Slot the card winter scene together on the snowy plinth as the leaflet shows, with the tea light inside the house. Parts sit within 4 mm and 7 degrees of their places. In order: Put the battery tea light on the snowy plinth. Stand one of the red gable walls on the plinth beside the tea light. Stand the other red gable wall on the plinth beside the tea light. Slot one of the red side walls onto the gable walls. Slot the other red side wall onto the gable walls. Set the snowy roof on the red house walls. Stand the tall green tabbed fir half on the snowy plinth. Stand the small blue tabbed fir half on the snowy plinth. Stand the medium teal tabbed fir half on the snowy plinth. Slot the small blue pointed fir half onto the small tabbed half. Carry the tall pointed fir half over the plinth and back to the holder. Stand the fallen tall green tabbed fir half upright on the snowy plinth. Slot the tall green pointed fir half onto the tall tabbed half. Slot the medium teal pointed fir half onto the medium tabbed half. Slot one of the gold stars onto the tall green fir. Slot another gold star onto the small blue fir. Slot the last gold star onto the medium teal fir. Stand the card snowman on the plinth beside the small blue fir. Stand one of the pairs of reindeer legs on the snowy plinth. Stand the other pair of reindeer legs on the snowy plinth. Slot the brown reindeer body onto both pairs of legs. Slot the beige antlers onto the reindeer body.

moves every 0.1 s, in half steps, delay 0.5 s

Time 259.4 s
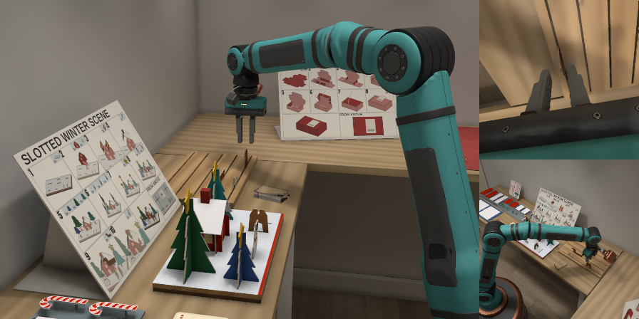C520 R507611612501600499402501521023

hold
R500494496
hold
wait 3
R496504500498500492500
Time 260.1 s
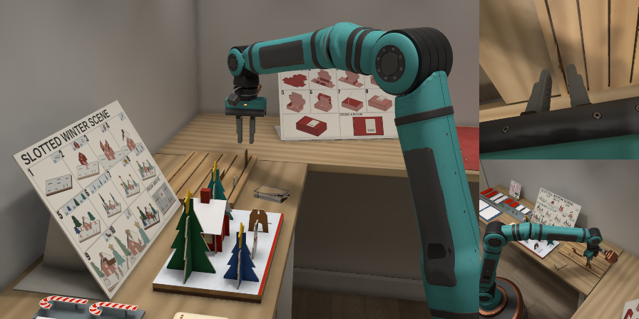C520 R507611613500600500402500520023

R492512502497500485500
R492530502497500485500
R498548499
R505556496
R506554494
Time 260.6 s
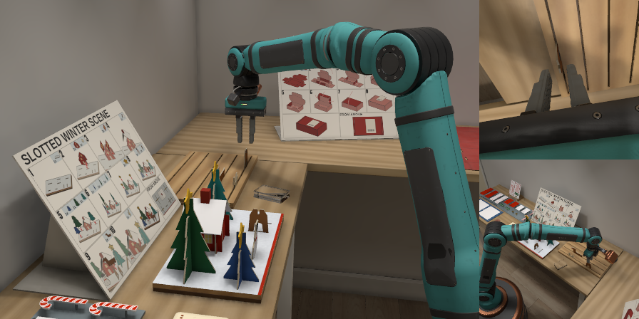C520 R507611613500600500402500520023

R505536496
R502518496
hold
R501496498500500500478
